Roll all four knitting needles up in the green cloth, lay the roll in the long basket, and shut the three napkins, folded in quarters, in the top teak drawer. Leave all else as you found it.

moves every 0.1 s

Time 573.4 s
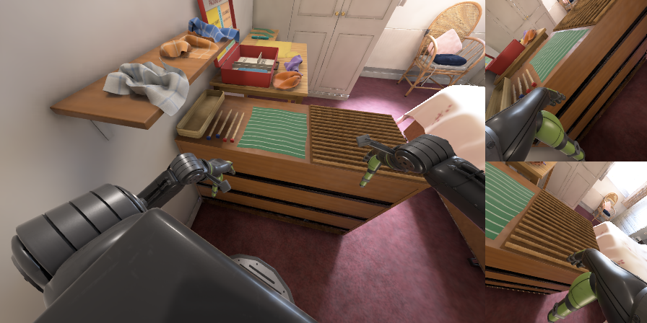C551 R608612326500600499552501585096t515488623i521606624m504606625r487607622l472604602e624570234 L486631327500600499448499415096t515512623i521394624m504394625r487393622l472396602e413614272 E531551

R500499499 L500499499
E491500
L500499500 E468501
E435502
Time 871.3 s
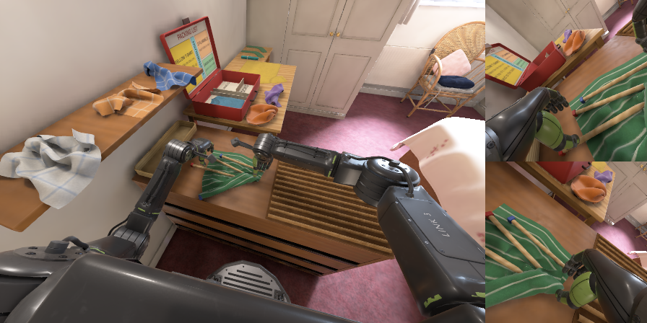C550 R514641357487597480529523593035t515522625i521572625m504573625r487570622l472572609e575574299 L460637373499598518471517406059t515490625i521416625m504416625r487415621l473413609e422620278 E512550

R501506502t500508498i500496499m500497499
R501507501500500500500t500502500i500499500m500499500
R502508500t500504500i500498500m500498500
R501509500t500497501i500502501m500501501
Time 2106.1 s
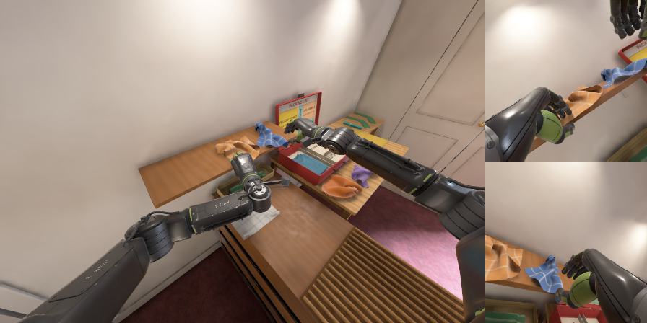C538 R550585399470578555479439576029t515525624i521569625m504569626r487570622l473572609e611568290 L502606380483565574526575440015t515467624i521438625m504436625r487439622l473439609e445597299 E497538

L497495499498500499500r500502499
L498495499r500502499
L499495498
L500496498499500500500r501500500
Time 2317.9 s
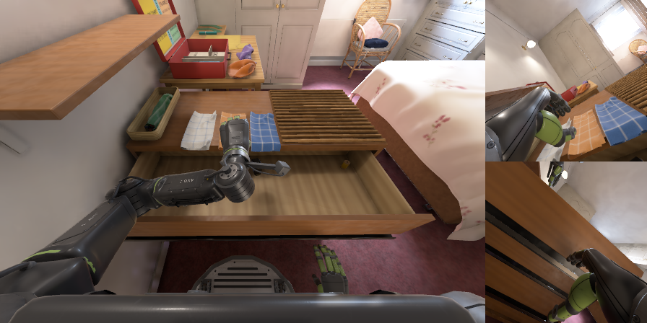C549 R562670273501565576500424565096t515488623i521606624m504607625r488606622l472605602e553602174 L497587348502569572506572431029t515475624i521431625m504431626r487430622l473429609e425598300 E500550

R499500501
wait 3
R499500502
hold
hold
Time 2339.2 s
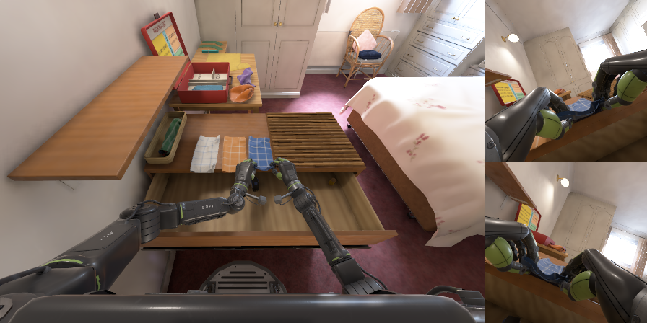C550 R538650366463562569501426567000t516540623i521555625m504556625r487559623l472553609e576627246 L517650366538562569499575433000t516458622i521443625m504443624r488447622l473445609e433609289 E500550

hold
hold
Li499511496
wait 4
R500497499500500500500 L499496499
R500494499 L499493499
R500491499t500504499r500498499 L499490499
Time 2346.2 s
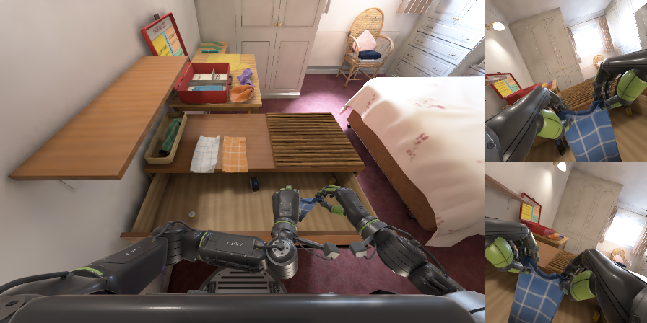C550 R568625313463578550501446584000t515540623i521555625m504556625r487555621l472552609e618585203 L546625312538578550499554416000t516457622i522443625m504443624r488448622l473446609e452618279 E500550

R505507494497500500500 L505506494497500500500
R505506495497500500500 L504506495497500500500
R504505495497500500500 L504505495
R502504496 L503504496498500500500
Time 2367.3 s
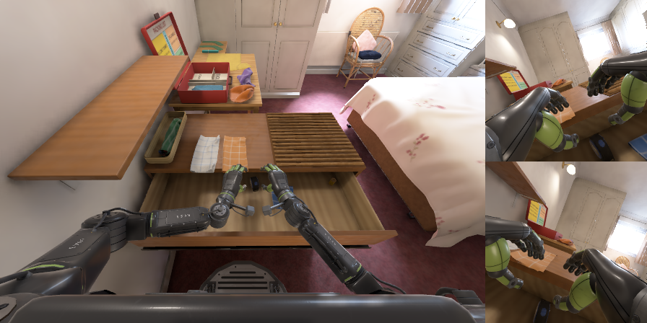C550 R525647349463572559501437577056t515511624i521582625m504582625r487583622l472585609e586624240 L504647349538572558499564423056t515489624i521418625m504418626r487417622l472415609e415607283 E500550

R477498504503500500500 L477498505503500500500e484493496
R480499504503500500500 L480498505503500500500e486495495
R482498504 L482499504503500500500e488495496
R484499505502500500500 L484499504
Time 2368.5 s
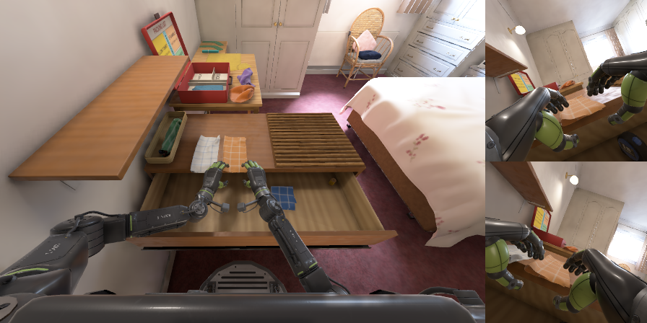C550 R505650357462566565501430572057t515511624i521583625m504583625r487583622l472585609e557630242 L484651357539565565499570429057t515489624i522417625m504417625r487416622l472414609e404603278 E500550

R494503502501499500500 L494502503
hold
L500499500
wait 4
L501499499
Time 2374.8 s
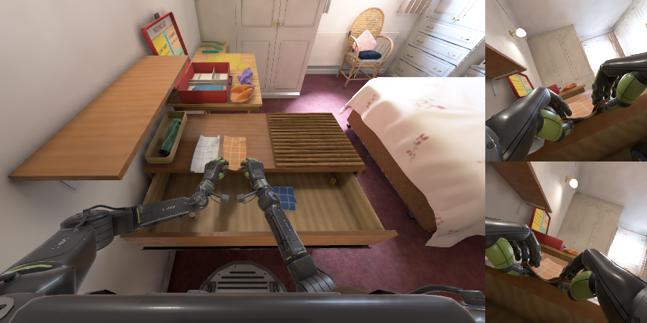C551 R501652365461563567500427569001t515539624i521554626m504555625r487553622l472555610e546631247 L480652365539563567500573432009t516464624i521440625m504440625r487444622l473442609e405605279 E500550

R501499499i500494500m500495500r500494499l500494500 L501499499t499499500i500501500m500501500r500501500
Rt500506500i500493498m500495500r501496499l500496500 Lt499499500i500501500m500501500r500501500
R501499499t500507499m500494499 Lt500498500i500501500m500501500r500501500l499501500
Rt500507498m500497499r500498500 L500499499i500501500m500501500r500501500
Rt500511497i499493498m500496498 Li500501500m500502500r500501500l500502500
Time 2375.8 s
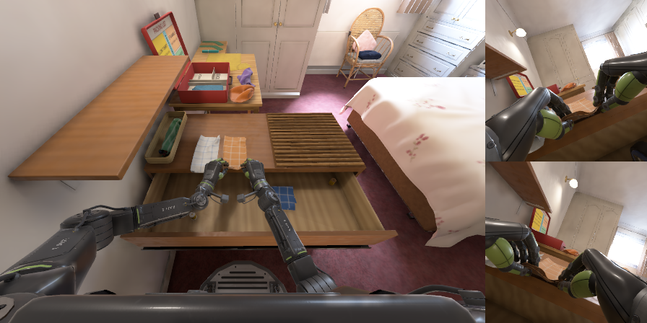C550 R504650367462563567500427569000t515538626i522551626m503552626r487547621l472549610e549629249 L483650367540563567499573432002t516461624i521444625m504444625r487448622l473446609e407603282 E500550

Lr500502500
Li500501500m500501499
hold
R501500499
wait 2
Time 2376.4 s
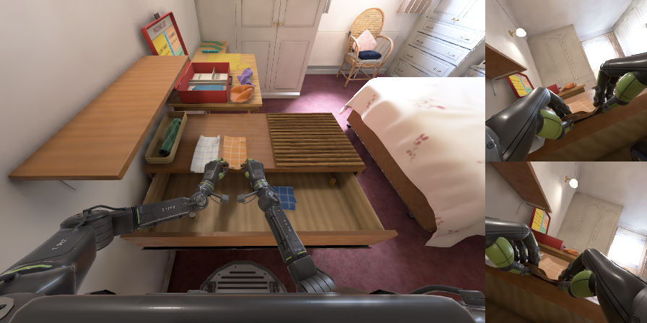C550 R504650367462563567500427569000t515538626i522551626m503552626r487547621l472549610e548629249 L483650367540563567499573432001t516461624i521445625m504444625r487449622l473447609e407603282 E500550

R500499499t500512496i499493497m501496498 Lt500496499i500502500m500501500
R500499499t501515495i498491497m501495498 Lt500495499
Rt501516495 Lt500494498i500502499
Rt501516495 Li500502499m500502499l500501500
Rt501517494i499490496 Lr500501500
Rm500494497 Lt500494498i500503499
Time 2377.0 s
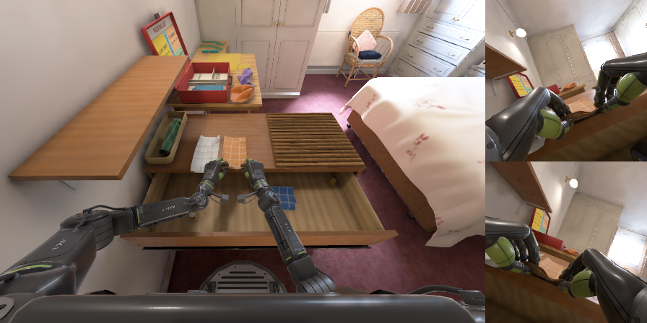C551 R501652365461563567500427569000t515538626i521552626m504552626r487547621l472549610e546631247 L480652365539563567500573432000t516460623i521445625m504445625r487449622l473447609e405605279 E500550

Rt501518494i499489496 Lt500493498i500504499m500502500
Lt500492498
hold
Rt502519493 Lm501503499
Rt502520493i499489496 Lt500492497i499505498l500501500
Lr500501500
Rt502521492 Lm500503499
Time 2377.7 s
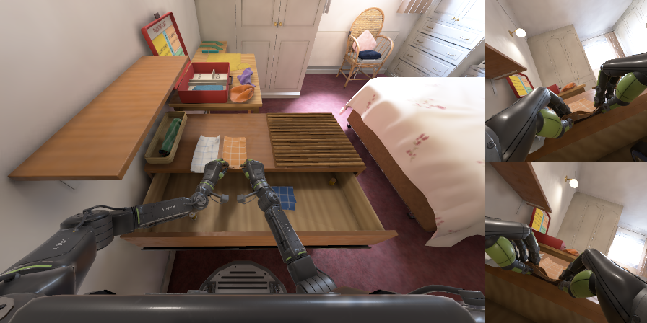C551 R501652365461563567500427569000t515538626i521551626m503552626r487547621l472549610e546631247 L480652365539563567500573432000t516459624i521445625m504445625r487450622l473448609e405605280 E500550

R501496499i499488495m501494497 L501496499e499497503
R500492499501500501500 L501492499501500500500
R500489499t502522492i498488495 L501489499
R499488498501500500500m501493497 L500488498501500500500
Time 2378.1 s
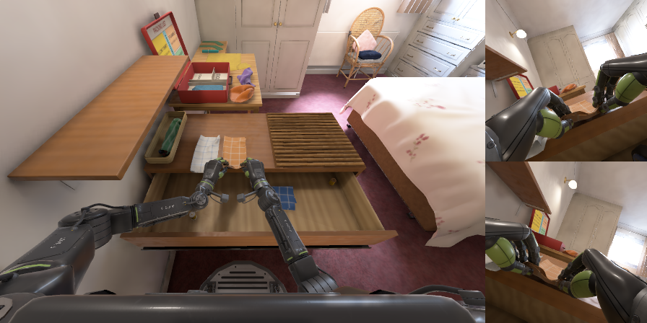C551 R501650365461563567500427568000t515538626i523551626m504552626r487547621l472549610e548631247 L480650365539562568500574432000t516459624i521445625m504446625r487451622l473448609e404604280 E500550

R500487499t501523492 L501487499
R500487499502500500500 L501487499501500500500
R501487499t502523491i498487495 L501487499502500500500
R501488498m500493496 L500488499
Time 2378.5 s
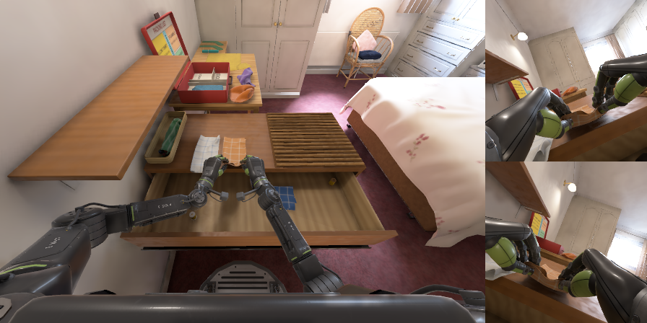C551 R500645365461561569500425567000t515539626i523552626m504552626r487547621l472549610e552631248 L480645365539561569500575434000t516459624i521445625m504446625r487451622l473448609e402602280 E500550

R501490499501500500500t502524490i497486494 L501490499
R500493499t502525490m500492496 L501492499501500500500
Ri497486494 L501495499
Rt503525490
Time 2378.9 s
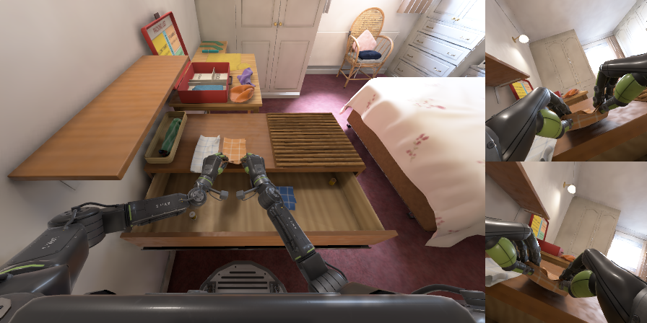C551 R500642365461561569500425566000t514539625i520552626m503551626r487547621l472549610e554631249 L480642365539560570500576435000t516459624i521445625m504446625r487451622l473448609e401602280 E500550

Rt503526490i500484494
hold
Rt503526489
Rt503526489
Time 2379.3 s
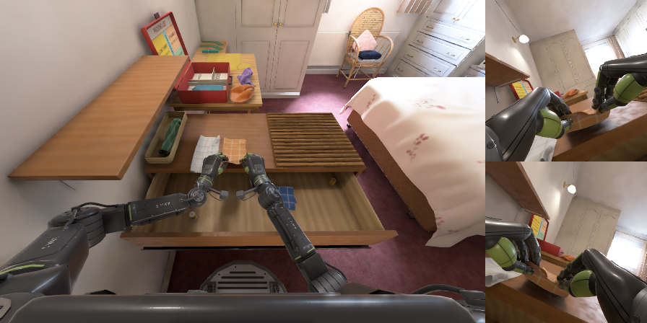C551 R500642365461561569500425566000t514540625i526548625m503552626r487547621l472549610e554631249 L480642365539560570500576435000t516459624i521445625m504446625r487451622l473448609e401602280 E500550

Ri494489495
hold
R501497499i495488495 L501497499
R503494499501500500500 L501494498501500500500
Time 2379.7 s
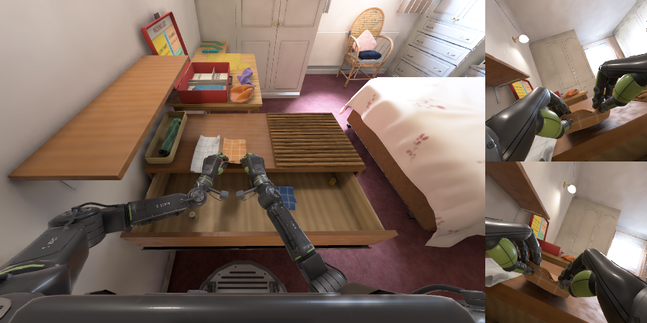C551 R500642365461561569500425566000t512541625i522550625m503552627r487547621l472549610e554631249 L480642365539560569500576435000t516459624i521445625m504446625r487451622l473448609e401602280 E500550

R504491498502500500500 L502491498502500500500
R504490497502500500500 L503489498502500500500
R504488497502500500500 L503488497502500500500e498495503
R504487497503500500500 L503487497503500500500
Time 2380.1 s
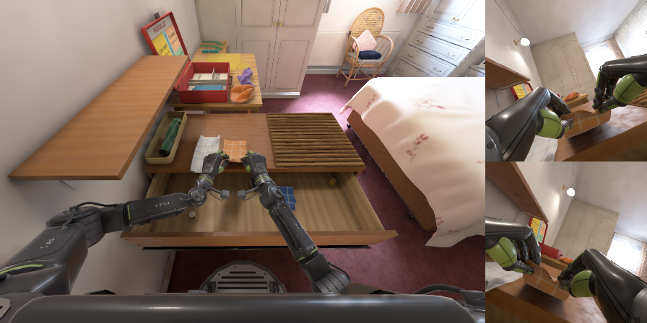C551 R502638364461559571500423564000t513541625i524549625m503552627r487547621l472549610e557631249 L481637364539558571500577437000t516459624i521445625m504446625r487451622l473448609e400601280 E500550

R504486497503500500500 L504486497503500500500
R505486497503500500500 L505485496503500500500
R505485497503500500500 L505485497503500500500
R505486496503500500500 L505485497502500500500
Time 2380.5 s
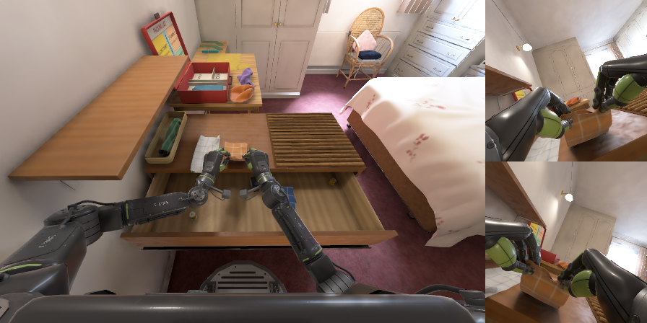C551 R503632363461556573500420561000t513541625i524549625m503552627r487547621l472549610e559631248 L483632363540555574500580440000t516459624i521445625m504446625r487451622l473448609e400600281 E500550

R505485496 L505485496502500500500
R506485496502500500500 L505485495503500500500
R506485496503500500500 L505485495
R506486495 L506486495502500500500
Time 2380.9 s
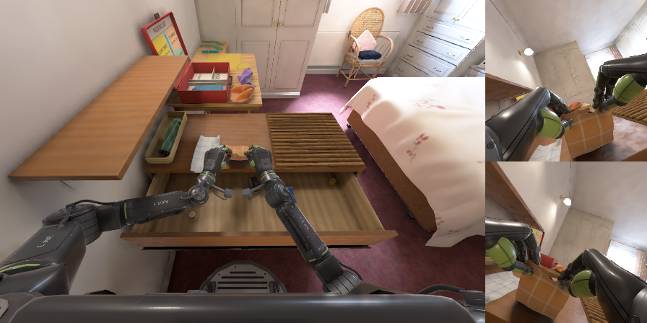C551 R505626362461553575500418558000t513541625i524549625m503552627r487547621l472549610e563631248 L485626361539553575500582442000t516459624i521445625m504446625r487451622l473448609e399599281 E500550

R506486494502500500500 L507485494502500500500e500496504
R508485493502500500500 L508485493502500500500
R508485492502500501500 L508485493502500500500
R508485492502500501500 L508485492502500500500
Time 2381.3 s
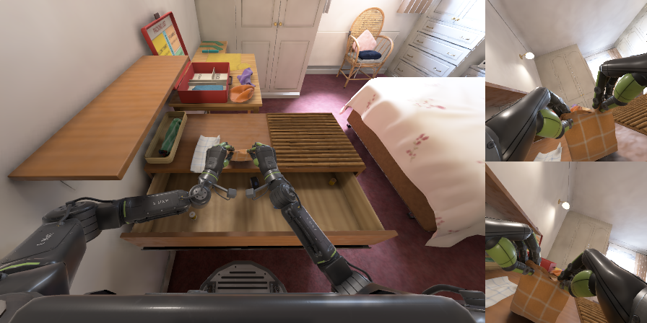C551 R508620360461551577500417556000t513541625i524549625m503552627r487547621l472549610e569630248 L488620359539551577500583445000t516459624i521445625m504446625r487451622l473448609e400599282 E500550

R508485492502500500500 L508484491502500500500
R509486491 L508486490
R509488490501500500500 L508488490502500500500
R509489490 L508489490
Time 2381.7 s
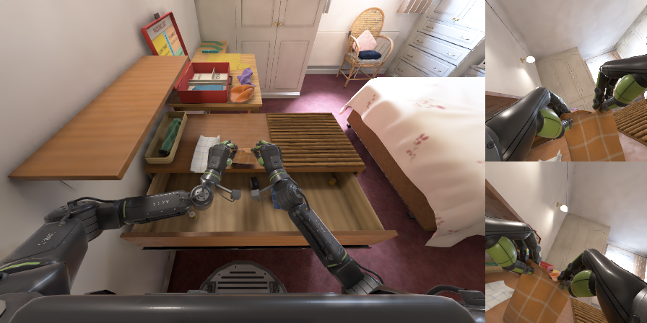C551 R512614356461550577500416554000t513541625i524549625m503552627r487547621l472549610e574629247 L491614356539549578500585447000t516459624i521444625m504446625r487451622l473448609e400599282 E500550

R508491490 L508491489
R508493489 L508492489
R508493487 L508493487e503500502
R508493486 L508494485499500500500
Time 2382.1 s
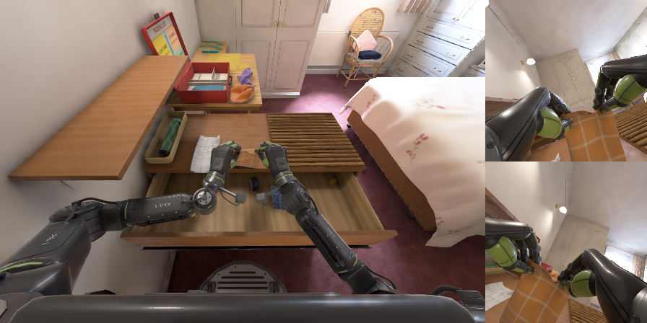C551 R515611351461549578500416554000t513541625i524549625m503552627r487547621l472549610e580627244 L495611351539549578500585447000t516459624i521444625m504446625r487451622l473448609e402600283 E500550

R508495485499500500500 L508495485
R508495484 L508495484499500500500
R507495484499500500500 L507496484498500500500
R506497484498500500500e513495491 L506497484
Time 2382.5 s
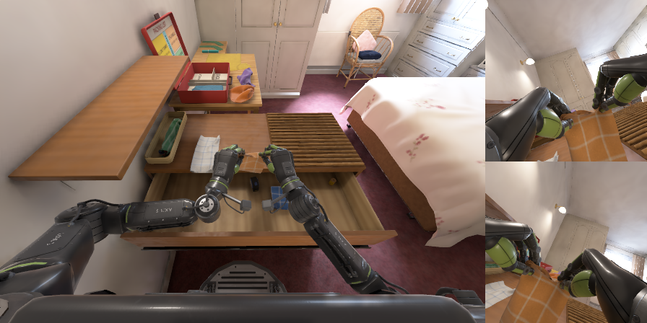C550 R522607346461551577501416555000t513541625i524549625m503552627r487547621l472549610e587624240 L501607346540550577500584445000t516459624i521444625m504446625r487451622l473448609e406599285 E500550

R506498485498500500500e513495491 L506498485499500500500
R505499486498500500500e510496490 L505499485498501500500
R505500486498500500500e508496489 L504501486497500500500
R504502486497500500500e509496489 L504502486497500500500
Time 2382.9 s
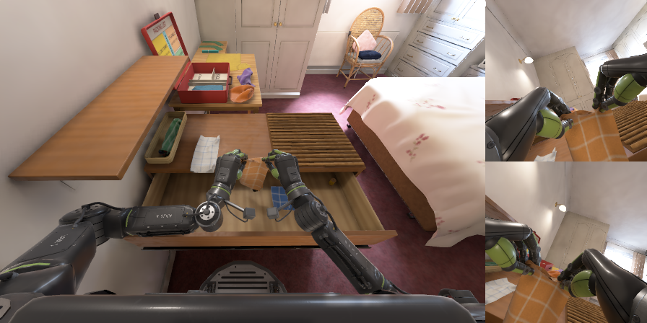C550 R524607340461553575501418558000t513541625i524549625m503552627r487547621l472549610e592622235 L504607340540553575499582443000t516459624i521444625m504446625r487451622l473448609e407601284 E500550

R504503486496500500500e509496490 L504503486497500500500
R504505486496500500500e509495490 L504504486496500500500
R504505486496500500500 L504505486495500500500
R503505487495500500500 L504505486495500500500
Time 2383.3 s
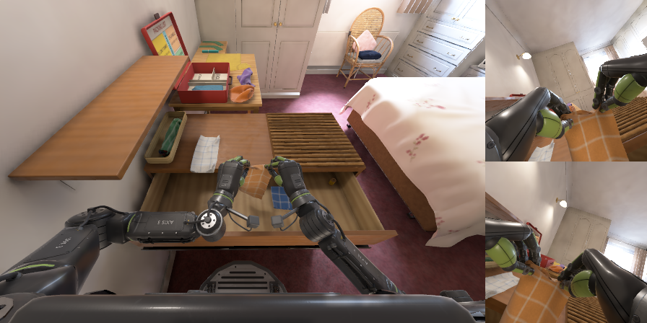C550 R526609334461557572501422562000t513541625i524549625m503552627r487547621l472549610e595619231 L505609334540557572499578438000t516459624i521444625m504446625r487451622l473448609e409604283 E500550

R503506487495500499500 L503506487495500500500e503503499
R503507487495500500500 L503507487495500500500
R503508488495500500500 L502507488495500500500
R502507488495500500500 L502507488495500500500
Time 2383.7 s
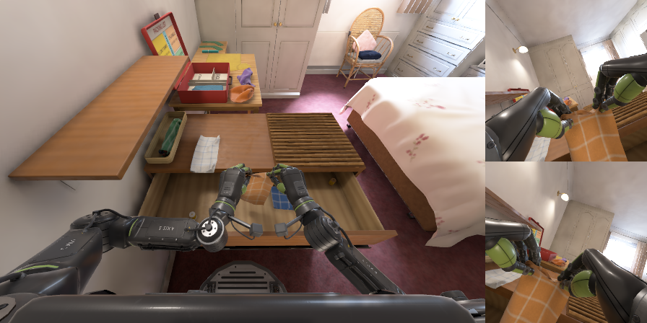C550 R527612328461563568501427568000t513541625i524549625m503552627r487547621l472549610e598617227 L507612328540563567499573432000t516459624i521444625m504446625r487451622l473448609e410606282 E500550

R502507488495500500500 L502506488495500500500
R502507489495500500500 L502507489495500500500
R501506490495500499500 L501507490496500500500
R501506490496500499500 L500507490496500500500
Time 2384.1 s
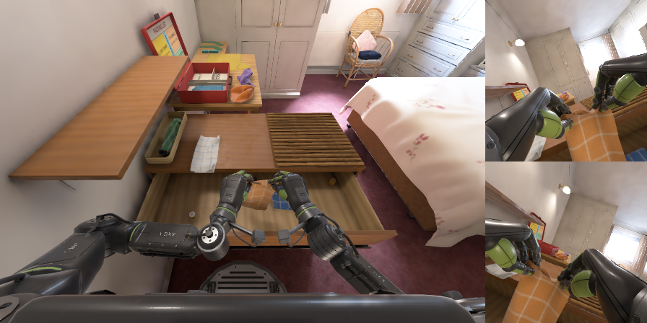C550 R528615324461567563501432573000t513541625i524549625m503552627r487547621l472549610e601615224 L508615323540567563499569427000t516459624i521444625m504446625r487451622l473448609e411608280 E500550

R501508490496500500500 L500507490496500500500
R501508490496500500500 L501508490495500500500e501502498
R501508490495500500500 L501508490495500500500e501502499
R500509490495500500500 L501509491496500500500
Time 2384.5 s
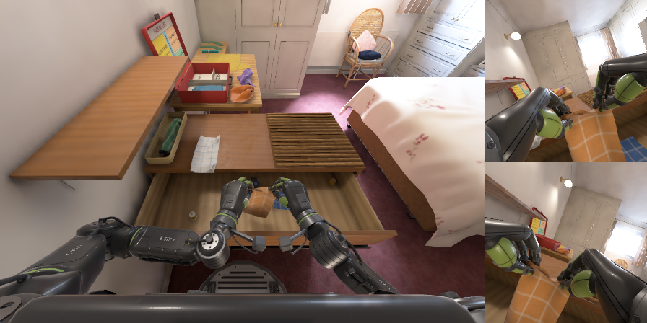C550 R528619319461572558501437578000t513541625i524549625m503552627r487547621l472549610e602613221 L508620318540571558499563423000t516459624i521444625m504446625r487451622l473448609e412609278 E500550

R500510491495500500500 L500510491496500500500
R501510491496500500500 L500510491495500500500
R501509491496500500500 L500509491495500500500
R501509492495500500500 L501509491496500500500
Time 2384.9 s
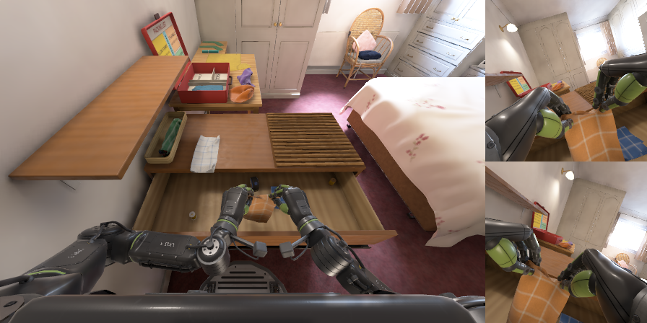C550 R529624314461575553501442582000t513541625i524549625m503552627r487547621l472549610e603612217 L508624314540575553499558418000t516459624i521444625m504446625r487451622l473448609e412611276 E500550

R500509492495500500500 L500509492496500500500
R500509493496500499500 L500509493496500500500
R500508494497500499500 L500508493496500500500
R500507494497500500500 L500507494497500500500
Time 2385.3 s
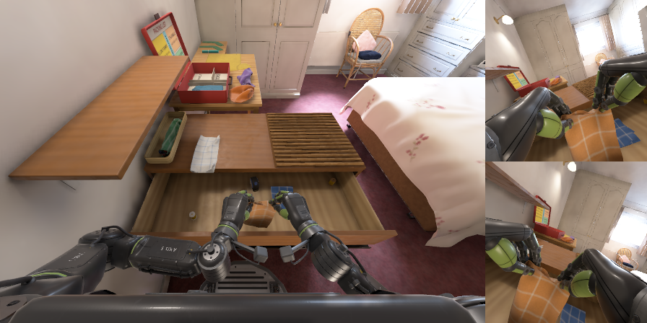C550 R529628311461578549501447585000t513541625i524549625m503552627r487547621l472549610e604611215 L508628311540578548499553415000t516459624i521444625m504446625r487451622l473448609e413613274 E500550

R500506495497500500500 L500506495497500500500e500500500
R500505496498500500500 L500505496
R500504497498500500500 L499503498499500500500
L499501499499500500500
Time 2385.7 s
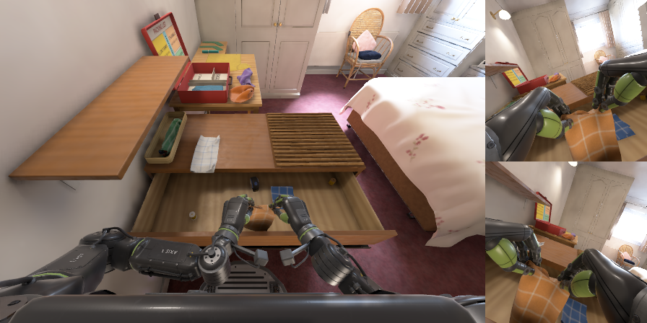C550 R529631309461580546501450587000t513541625i524549625m503552627r487547621l472549610e604610214 L509631309540579546499551414000t516459624i521444625m504446625r487451622l473448609e413613273 E500550

hold
hold
hold
hold
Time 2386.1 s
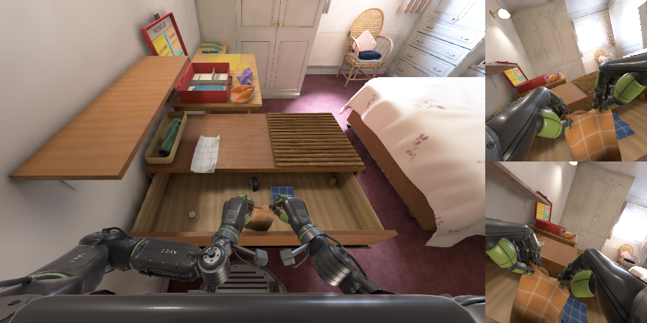C550 R529631309461580546501451587000t513541625i524549625m503552627r487547621l472549610e604610214 L509631308540580546499550413000t516459624i521444625m504446625r487451622l473448609e413613273 E500550

R499499502 L499500502
hold
hold
hold
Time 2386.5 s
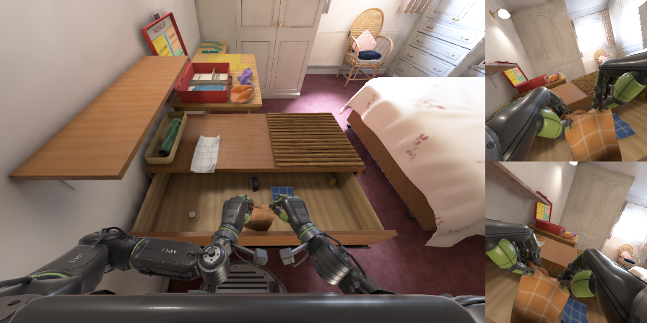C550 R529630309461580546501451587000t513541625i524549625m503552627r487547621l472549610e604610215 L508631309540580546499550413000t516459624i521444625m504446625r487451622l473448609e413613273 E500550

hold
hold
hold
hold
